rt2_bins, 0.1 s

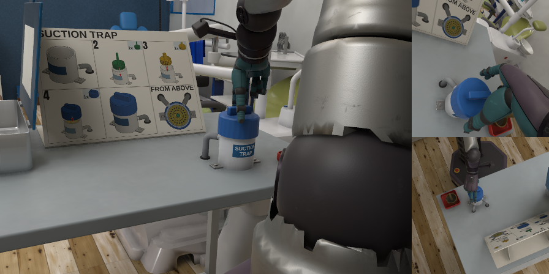R 470 -368 122, 0 0 -100, 65 -76 0, 96, tips 13 -11 123, 24 107 124, 7 107 125, -10 42 61, -22 41 55. Camera -52 284 312, 66 -70 -29, -72 -70 5

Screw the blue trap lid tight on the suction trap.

0 126 129 145 128 128 128 0 128 128 128 128 128 128 128 128 128 128 128 129 128 128 128
